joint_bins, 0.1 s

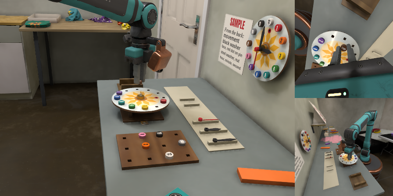R joints -33 -1 108 0 73 90, 546 310 95, 0 1 -100, 84 54 1, 19. Base. Camera 288 -531 414, 30 86 -41, 95 -31 5

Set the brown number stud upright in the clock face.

127 129 129 126 127 128 26 128 128 128
